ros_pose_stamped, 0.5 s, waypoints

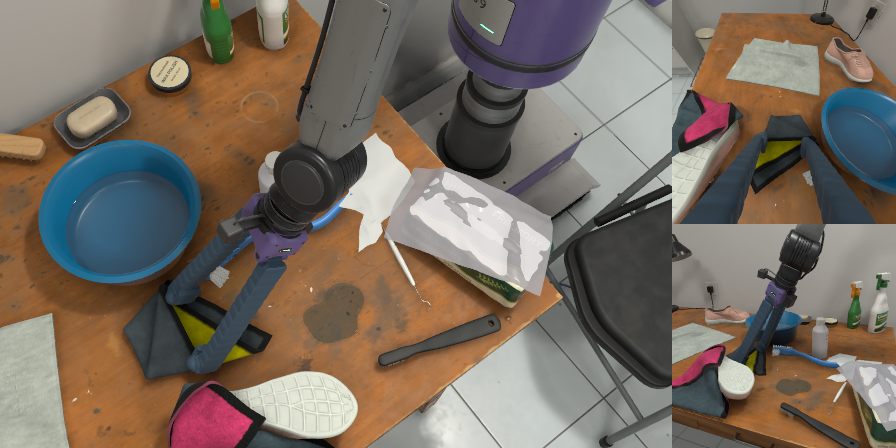R 885 196 32, 49 -12 -87, -24 -97 -1, 88. Camera 950 594 1153, -28 -33 -90, -81 59 3
pose: {position: {x: 0.8851, y: 0.1961, z: 0.0319}, orientation: {x: 0.959, y: -0.118, z: 0.258, w: 0.028}}
gripper: {position: 0.0876}

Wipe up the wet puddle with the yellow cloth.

pose: {position: {x: 0.8846, y: 0.1959, z: 0.0270}, orientation: {x: 0.958, y: -0.118, z: 0.259, w: 0.030}}
gripper: {position: 0.0614}
